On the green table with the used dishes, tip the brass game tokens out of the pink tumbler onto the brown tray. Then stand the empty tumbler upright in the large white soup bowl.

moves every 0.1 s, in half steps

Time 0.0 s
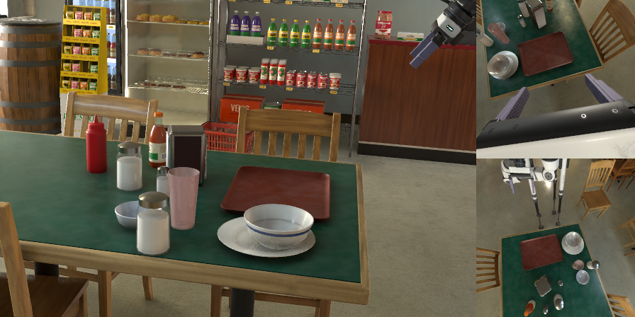C517 R605543618444580522525492596110e688565635

R500500500500500500482
R492500497e506490499
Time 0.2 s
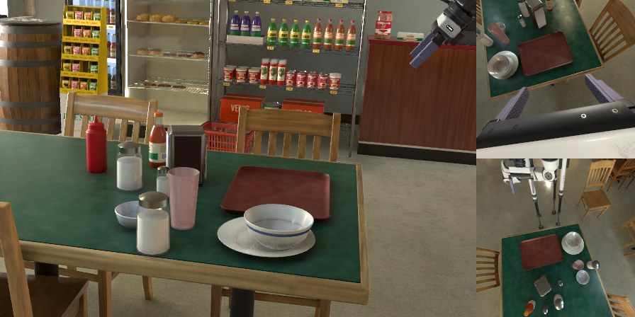C517 R605543618444580521525492596110e688565635

R478500493499498502500e514476498
R454500488499494502500e517452500
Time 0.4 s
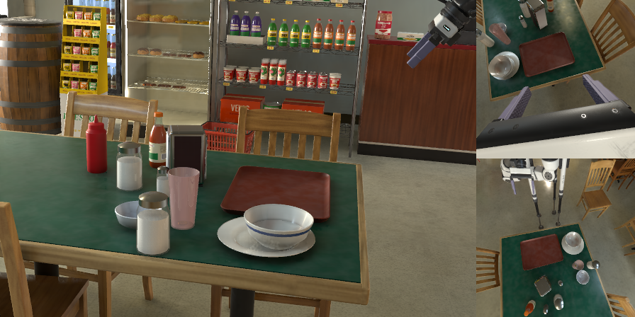C517 R602543617443580521524492597095e690563635

R428502479499492504500e516426502
R408504473499490504500e488420516
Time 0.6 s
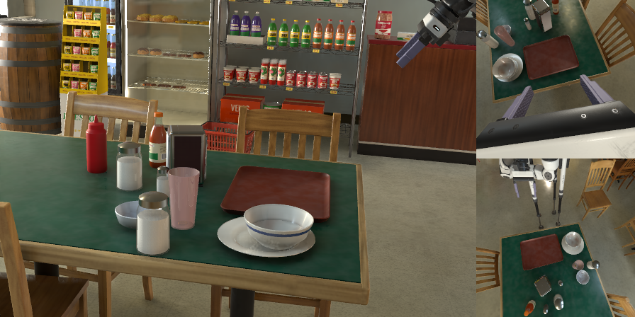C517 R593543615442579519521493597092e691555635

R397506470498490506500
R391506468498488506500
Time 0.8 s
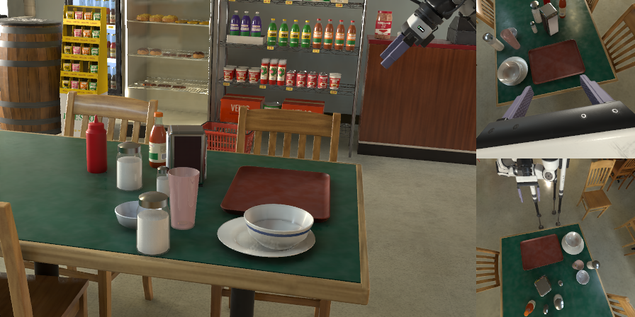C517 R583544612440578516517494598092e686548639

R390506467498486506500
R391508465497486508500
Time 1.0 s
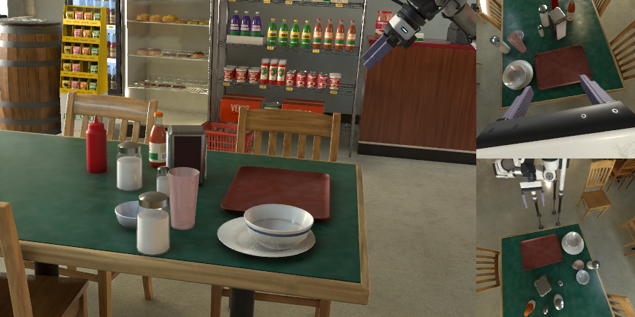C517 R571545608438577512512495599092e676545643

R390512467497488508500
R390514467498486509500
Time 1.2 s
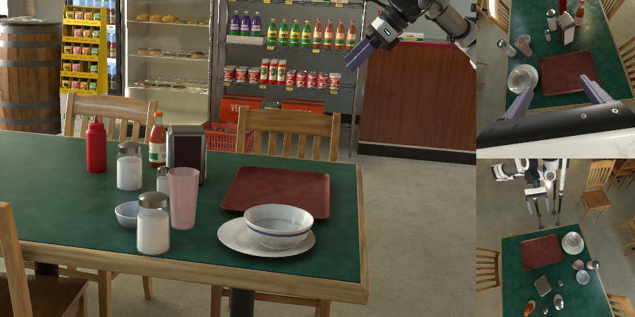C517 R560546605436576508508496600092e666543646

R391514465498486509500
R394518465497486508500
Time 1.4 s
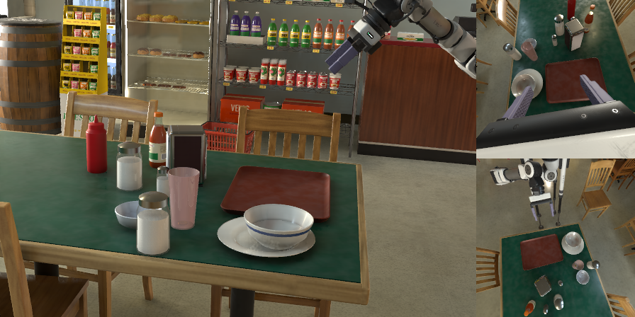C517 R549548601433574504503497600092e656542648

R393520466497486508500
R393524466497484508500
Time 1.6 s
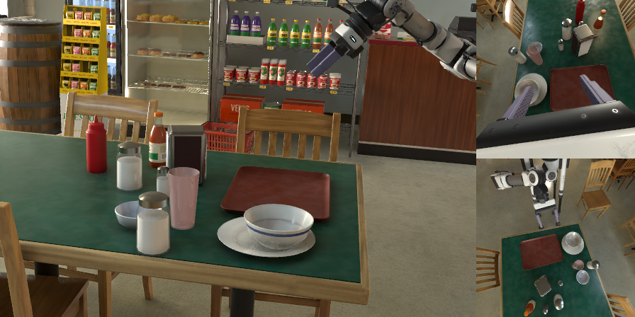C517 R537550598432573500498498600092e647543648

R394526465498484509500
R397530464498484509500
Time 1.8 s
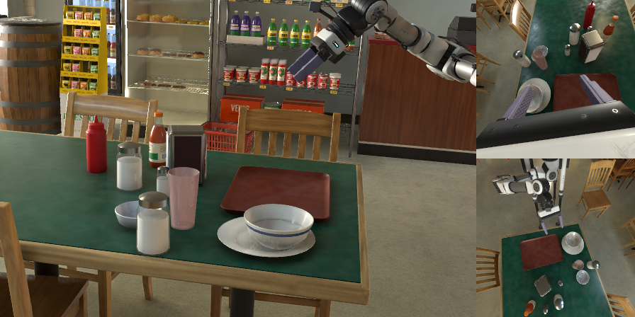C517 R527553594430571496492498600092e637545648

R397534464496482509500
R398540466496482509500
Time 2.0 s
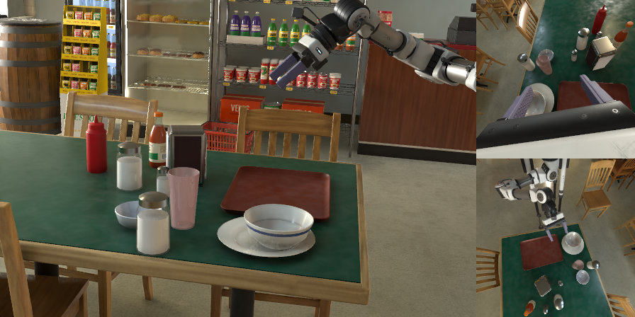C517 R516557591428569490486500599092e629547647

R401546465497482510500
R405550463497480510500
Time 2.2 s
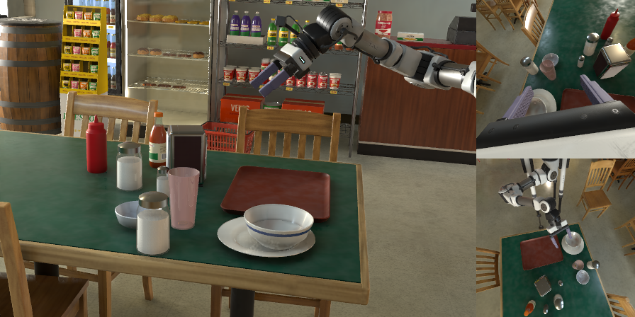C517 R506562587427567484479500598092e622551645

R408556466496478509500
R413564467496478509500
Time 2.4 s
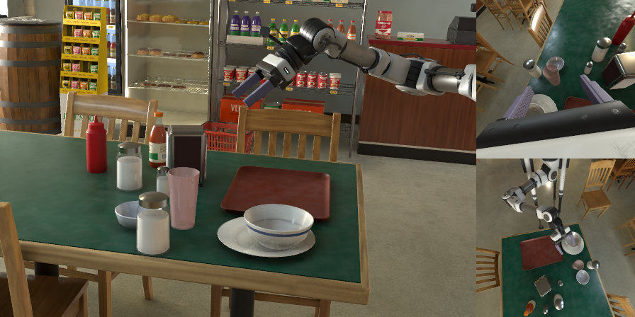C517 R496568584427564477471501596092e615556642

R420570467497478510500
R427578467496478512500
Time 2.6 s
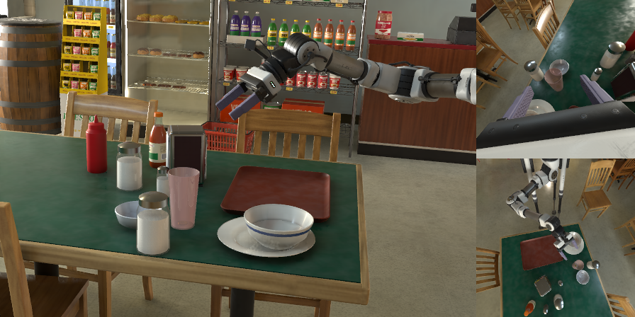C517 R488575580426561471464500593092e610561639

R436586469494478511500
R446590472494478511500
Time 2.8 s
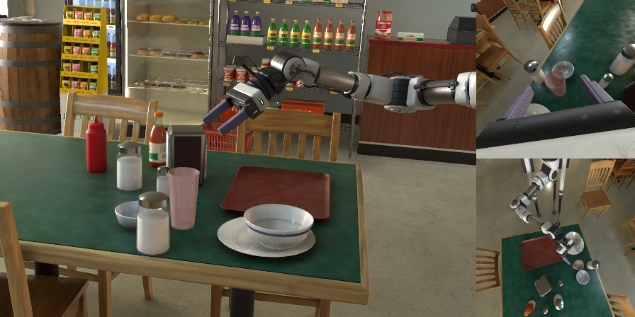C517 R482584577427558464456501590092e606567636

R458588476497478510500
R472574481497482508500
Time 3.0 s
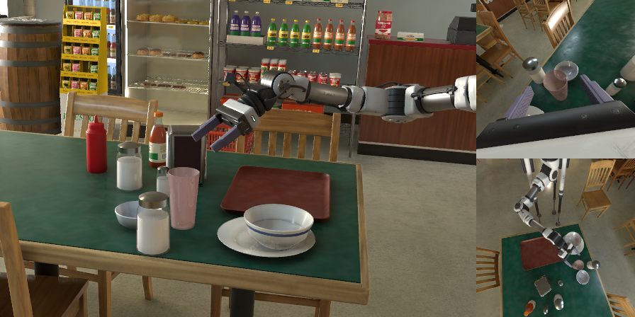C517 R478593575428555458449500586092e604573633

R484550488498488506500
R492528494499494504500
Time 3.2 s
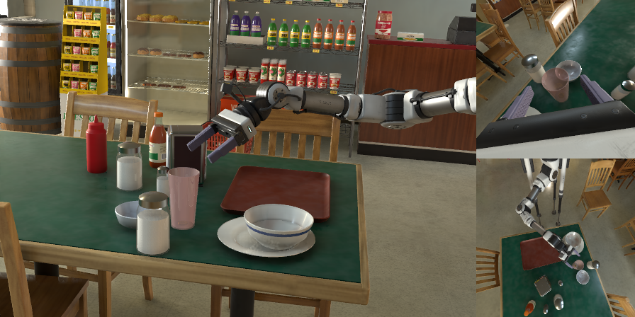C517 R476597574429553455446500584092e603577631

hold
hold
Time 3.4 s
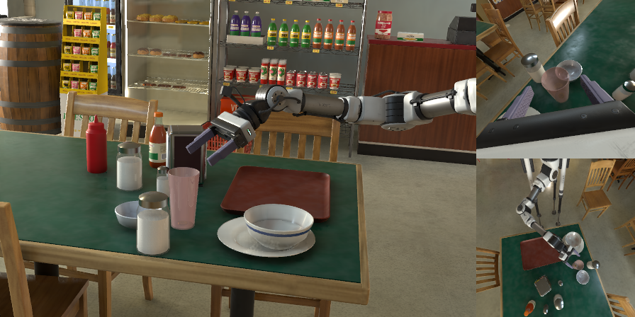C517 R476598574429553454446500584092e603578630

hold
R492512497
R484526491
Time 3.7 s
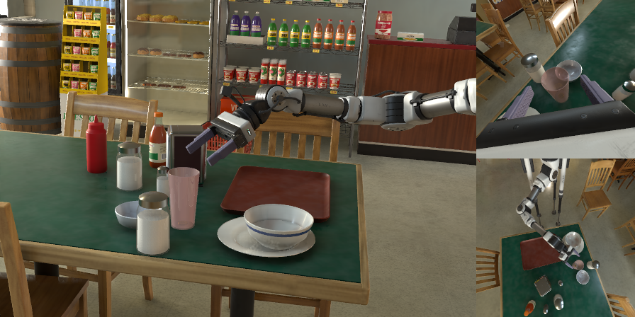C517 R476599574428553454446500584092e603579630

R473548480
R466560475500500500485
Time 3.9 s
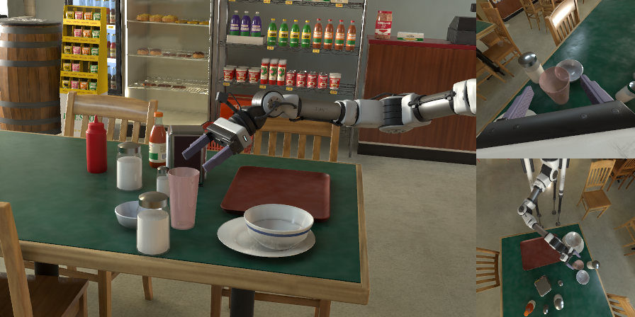C517 R473603572429553454446500584092e601580628

R465562473
R468554479
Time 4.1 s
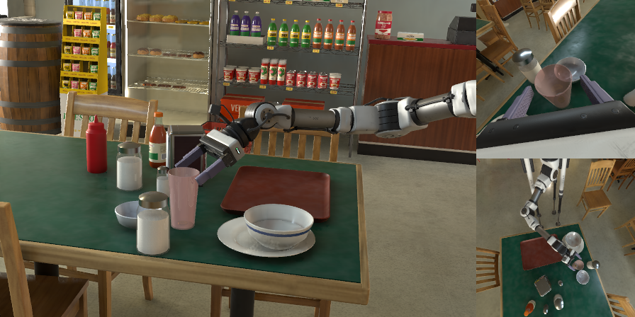C517 R469610569429553454446500584092e597583624

R476542485
R486530489
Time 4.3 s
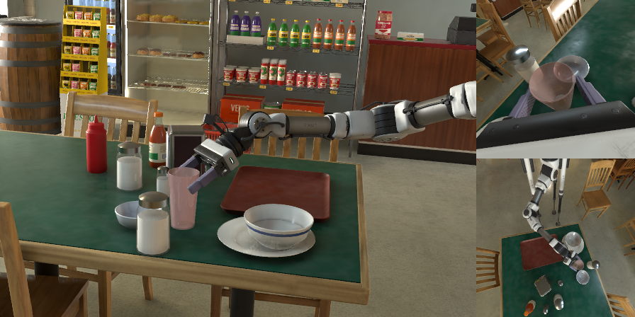C517 R467615567429553454446500584077e595584622

R492514494
hold
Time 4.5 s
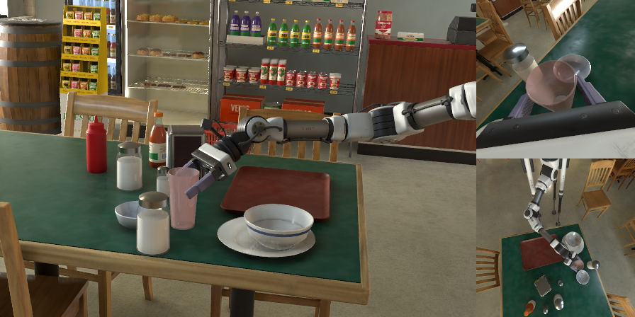C517 R466617566429553454446500584077e594585620

hold
R500500500500500500460
R500500500500500500460
R500500500498500499460
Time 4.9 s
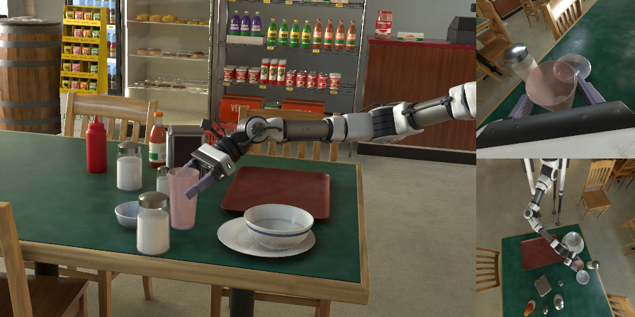C517 R466617566429553454446500584077e594585620

hold
R500500500500500500500
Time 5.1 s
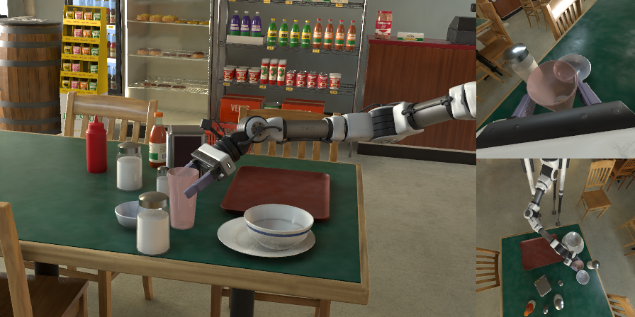C517 R466617566429553454446500584068e594585620

R500500500502500501460
R500498500500500500490
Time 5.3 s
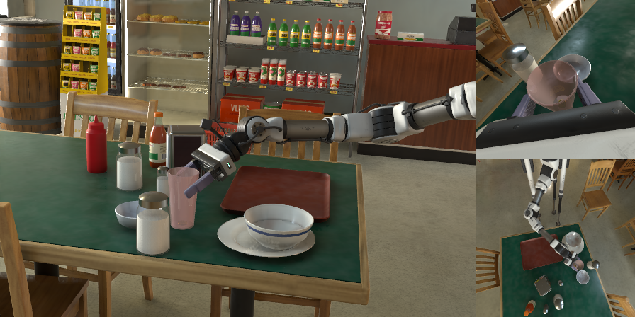C517 R466617566429553454446500584068e594585620

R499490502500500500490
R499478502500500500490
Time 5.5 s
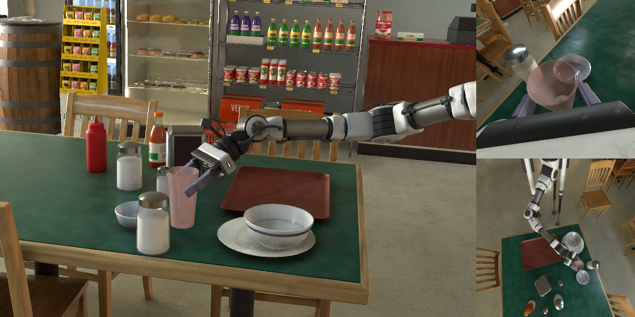C517 R465616566429553454446500584068e594585621

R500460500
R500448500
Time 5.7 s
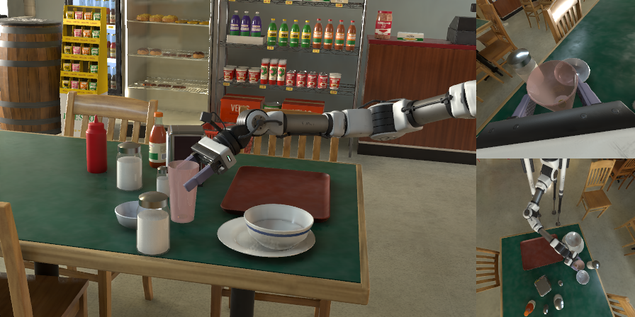C517 R465611566429553454446500584068e594583621

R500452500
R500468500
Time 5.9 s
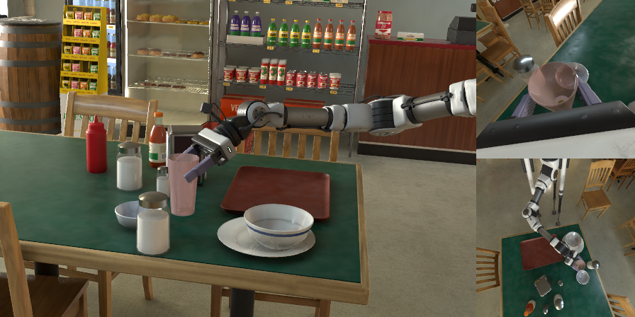C517 R465607566429553454446500584069e593580622

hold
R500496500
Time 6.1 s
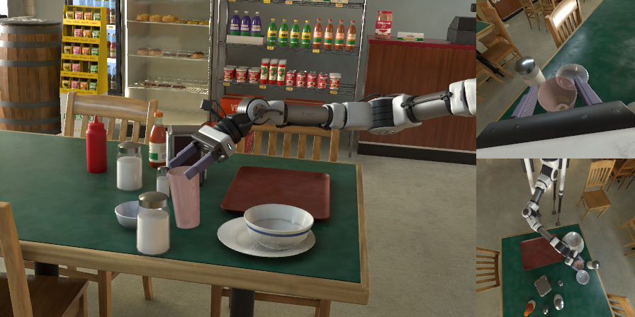C517 R465606566429553454446500584070e593579623

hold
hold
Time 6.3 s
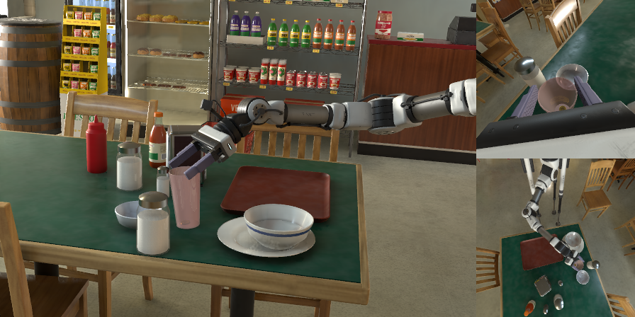C517 R465605566429553454446500584070e593579623

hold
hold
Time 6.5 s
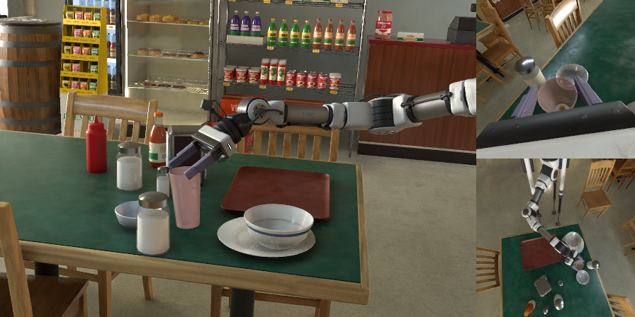C517 R465605566429553454446500584070e593579623

R500512500500500500516
R503526500
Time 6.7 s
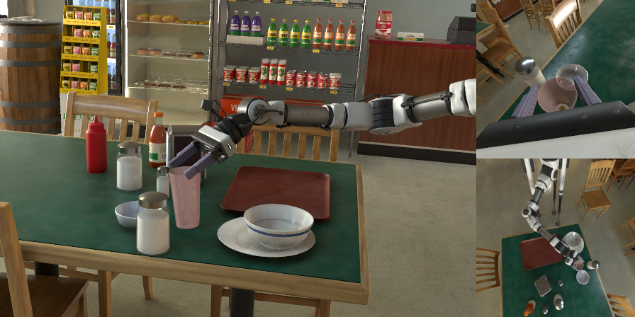C517 R466606566428553454446500584072e593580623

R506546502
R508550503
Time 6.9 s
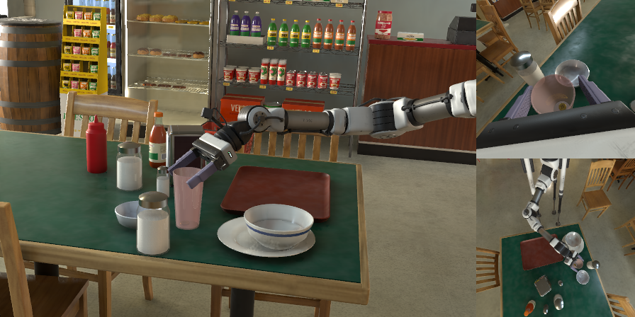C517 R466612567429553454446500584086e594582622

R512538504
R512528504
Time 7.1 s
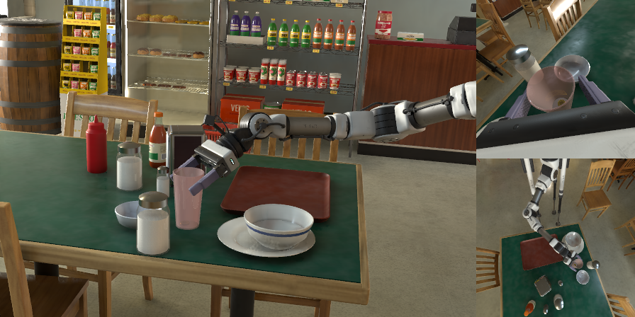C517 R468615567429553454446500584086e596584622

R506518502
hold
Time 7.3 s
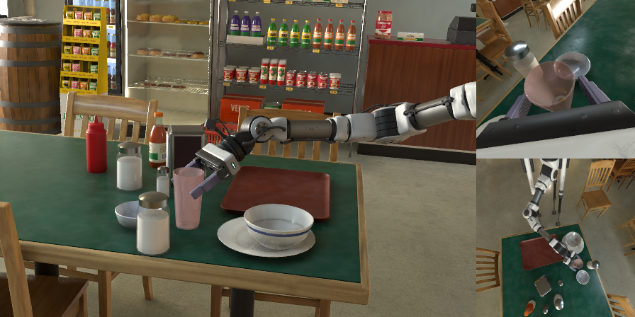C517 R468617567429553454446500584086e596585622

hold
hold
R498502499500500500490
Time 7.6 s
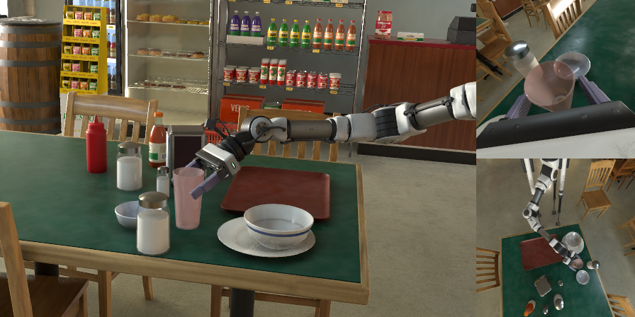C517 R468617567429553454446500584086e597585622

R498504496500500500460
R498504496500500500460
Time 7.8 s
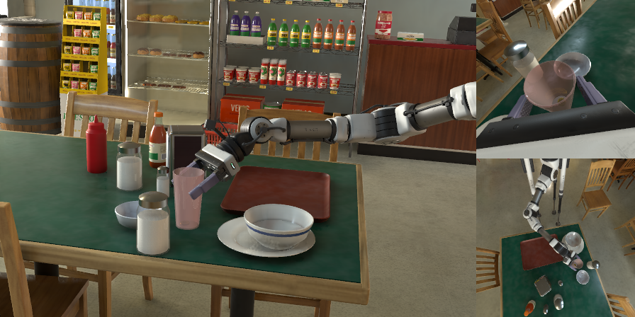C517 R468617567429553454446500584072e596586622

R498502499500500500460
R500502500500500500460
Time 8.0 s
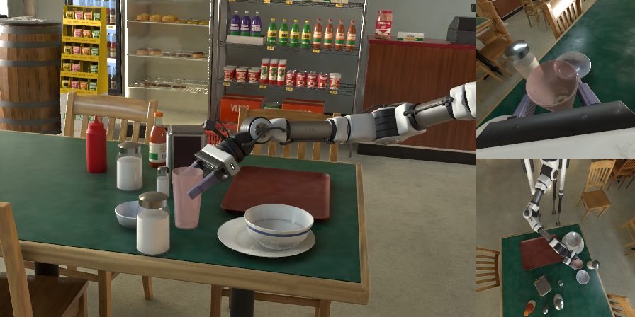C517 R468617567429553454446500584067e596586621

R500500500500500500490
R500492500500500500490
R500480500500500500490
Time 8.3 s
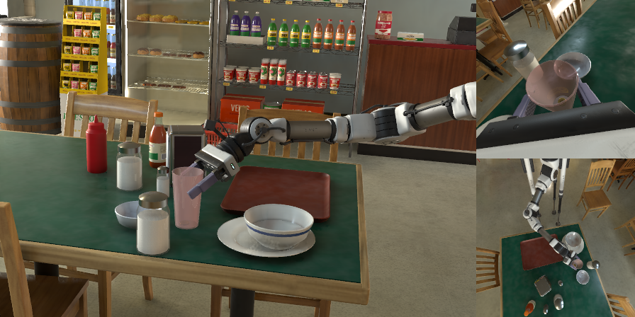C517 R468617567429553454446500584067e596585622

R500460500
R500448500
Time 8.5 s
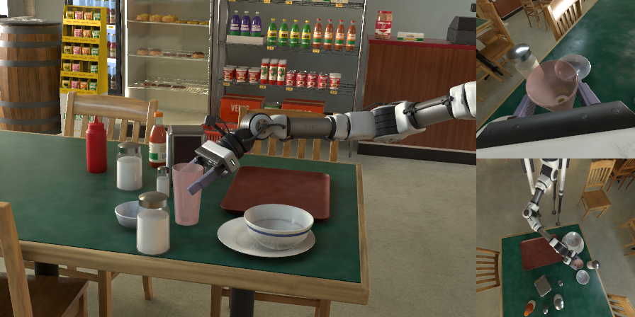C517 R468614567429553454446500584067e596584622

R500452500
R500468500
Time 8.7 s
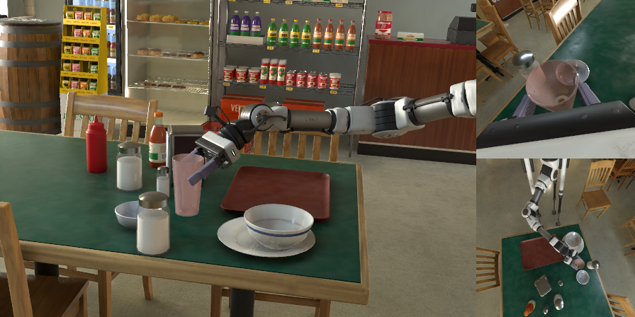C517 R468608567429553454446500584067e595581623

R500484500
hold
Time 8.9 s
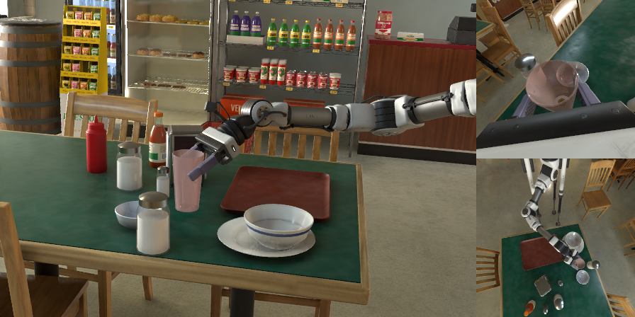C517 R468606567429553454446500584067e595580624

hold
R502498504504500495500
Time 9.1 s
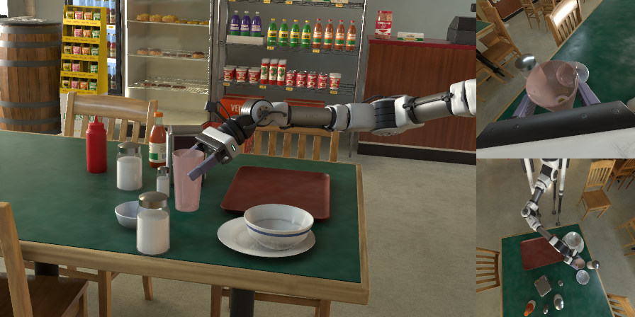C517 R468606567429553454446500584067e595580624

R507494508510500490500
R515488516518500483500
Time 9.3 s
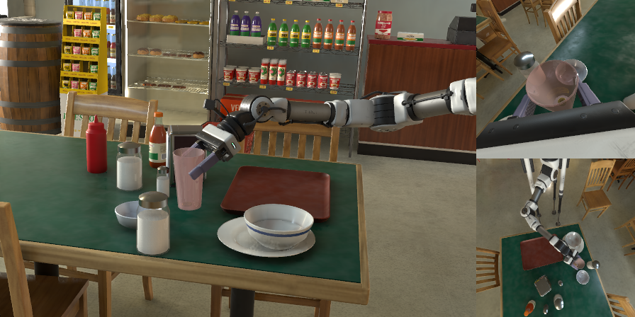C517 R469606568431558457446499584067e594578624

R525484526524500478500
R539480542526498475500
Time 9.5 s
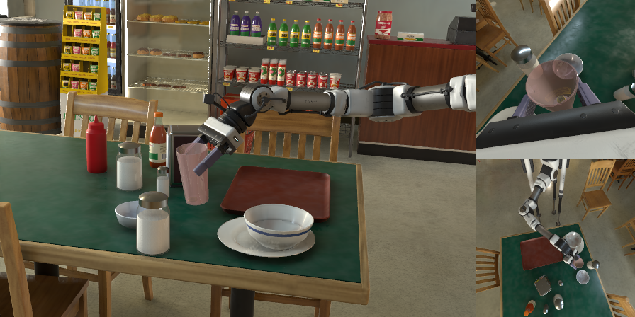C517 R472604571437568463446495584067e593572626

R550482550528498473500
R557486561528496473500
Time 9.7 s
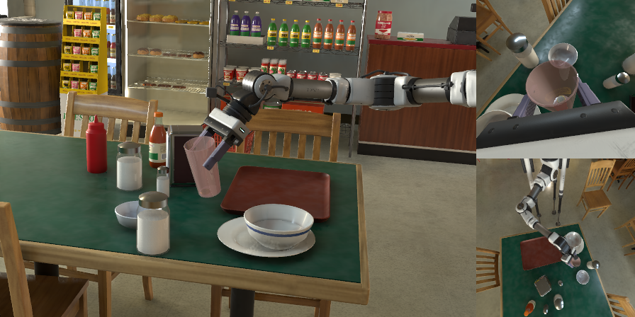C517 R477602577444577469444492583067e594565629

R564490568527496470500
R571494576529496472500
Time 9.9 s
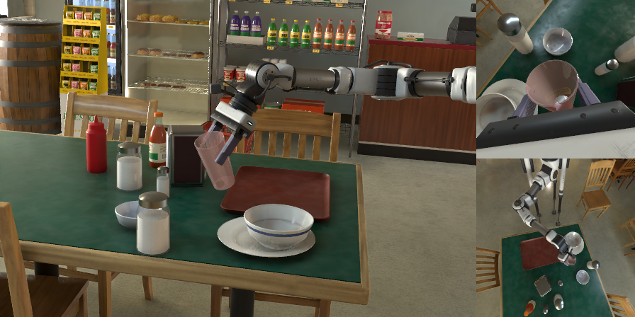C517 R484601584453585477442490581067e595559631

R574500581528496473500
R576510585528494473500
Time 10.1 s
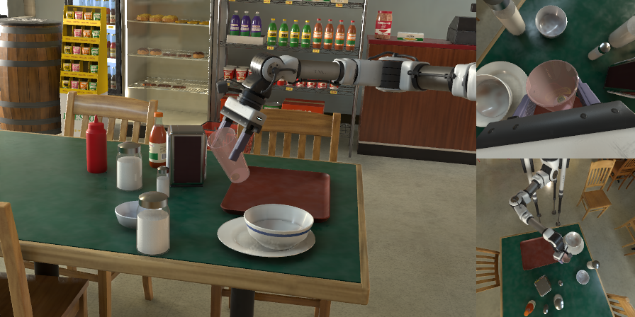C517 R492602593461591485440487579067e599554634

R578518586528494473500
R579528587529494474500
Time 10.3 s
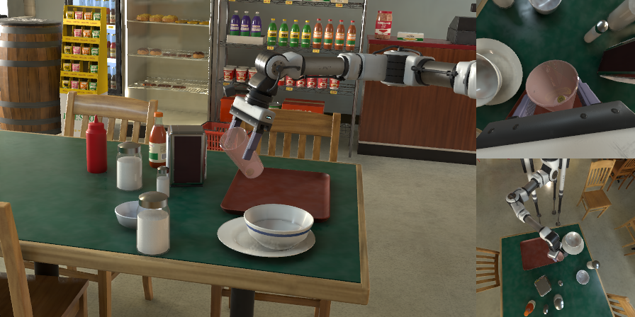C517 R500604602470595494437485576067e602550637

R578534586528492476500
R575542584528492476500
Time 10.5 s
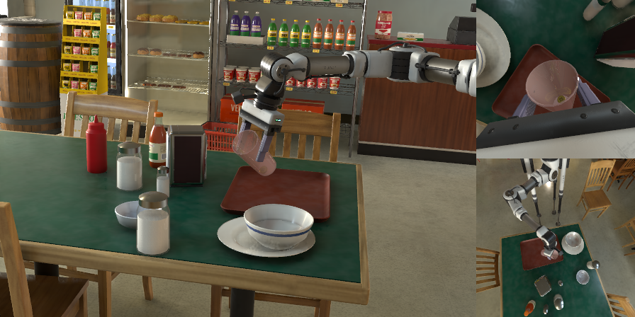C517 R508608611478597503433483573067e606547639

R571548581528492476500
R570550580528492476500e522494511
